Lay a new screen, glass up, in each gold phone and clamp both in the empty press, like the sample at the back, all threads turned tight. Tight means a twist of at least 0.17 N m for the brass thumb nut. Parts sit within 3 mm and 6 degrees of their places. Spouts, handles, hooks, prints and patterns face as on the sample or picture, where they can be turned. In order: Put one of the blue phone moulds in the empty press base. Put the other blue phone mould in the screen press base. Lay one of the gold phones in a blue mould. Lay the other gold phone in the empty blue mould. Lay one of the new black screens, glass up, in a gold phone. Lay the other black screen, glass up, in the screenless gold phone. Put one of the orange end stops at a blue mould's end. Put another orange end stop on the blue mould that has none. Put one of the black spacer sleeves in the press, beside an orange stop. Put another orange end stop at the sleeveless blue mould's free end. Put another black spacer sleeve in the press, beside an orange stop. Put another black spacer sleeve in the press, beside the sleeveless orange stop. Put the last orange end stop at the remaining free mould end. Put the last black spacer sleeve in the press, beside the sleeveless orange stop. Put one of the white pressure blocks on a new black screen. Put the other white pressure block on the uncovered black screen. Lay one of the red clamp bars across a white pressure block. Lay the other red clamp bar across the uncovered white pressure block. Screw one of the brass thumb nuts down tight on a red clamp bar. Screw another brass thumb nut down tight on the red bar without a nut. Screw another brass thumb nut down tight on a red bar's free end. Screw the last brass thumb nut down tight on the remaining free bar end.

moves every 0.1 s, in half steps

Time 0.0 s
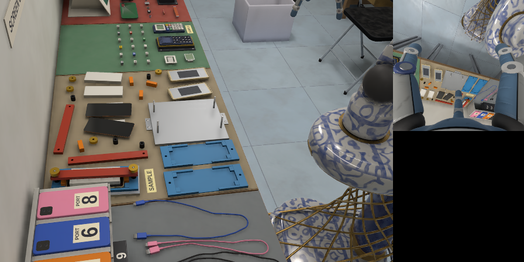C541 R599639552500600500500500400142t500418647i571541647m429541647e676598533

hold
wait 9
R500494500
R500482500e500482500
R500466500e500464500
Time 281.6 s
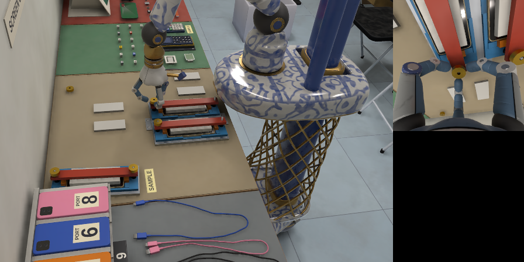C541 R478715519500600500453500412034t500475633i521512632m478513632e515583537

R500500498500384500500
R500500500500384500500
R502500500500384500500
R502500500500384500500
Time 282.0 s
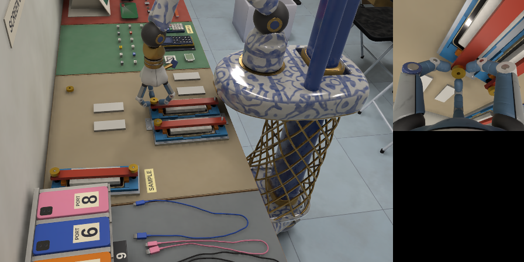C541 R478716519501600500539500408034t500475633i521512632m478513632e513584545

R502500500500384500500
R500500500500384500500
R500500500500386502500
R502502502500384502500
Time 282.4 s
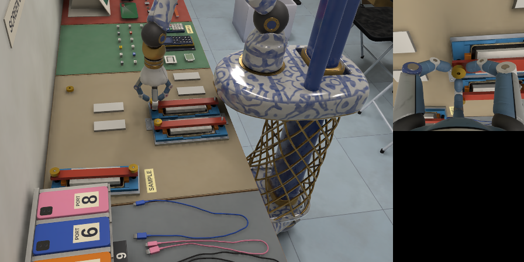C541 R478716519500600500596500473034t500475633i521512632m478513632e510586553

R502502500500384500500t500503499i498499500m502499500
R500502502500384500500t500505499i496498500m504498500
R500502502500392500500t500505500
R502502500500434500500t500504500i496498500m504498500
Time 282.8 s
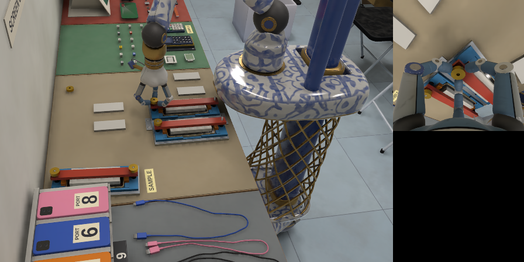C541 R478716519500600500583500556027t500479632i519510632m481511632e507589562

R500500500500478500500t500498500i496498500m504497500
Ri496498500
R502500500t500499500i500500501m500499500
R500500498498510500500t500504499i496498498m503498498
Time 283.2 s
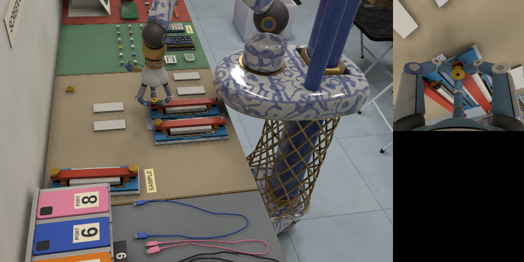C541 R478716519500600500577500564024t500478632i516509633m483510633e507590563

R500500498500550500500t500507497i493496495m507496495
R500500500500594500500t500507496i491495493m509495494
R500500498500612500500e513482455
R498500500500616500500t500507496i491495493m509494494
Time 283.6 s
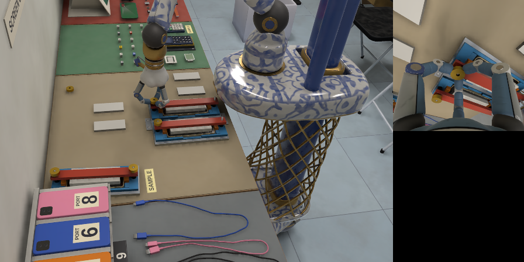C541 R478716519500600499599500510020t500481631i515509631m485509631e509587557

R498498500500618500500i491495495
R498498500500618498500t500506497
R498498500500618498500
R498498500500616500500
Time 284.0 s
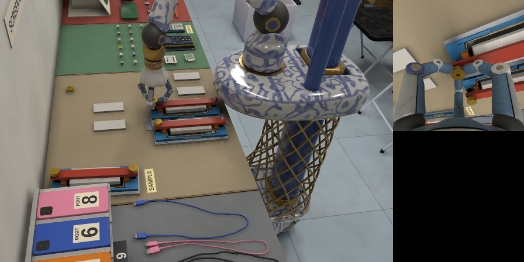C541 R478716519501600500570499429020t500481631i515509632m485509631e511585548

R498498502500616500500
R498498502500616500500
R500498502500618498500
R500498502500616498500
